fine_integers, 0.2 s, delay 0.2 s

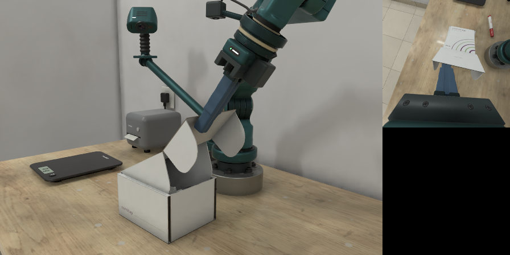R 251 157 216, 20 -50 -84, -97 -23 -9, 0. Camera 592 525 318, -64 -74 -21, -76 65 0
25065,15663,21587,21520,-17468,7085,0

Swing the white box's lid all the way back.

25516,5788,27592,22713,-16304,7361,9
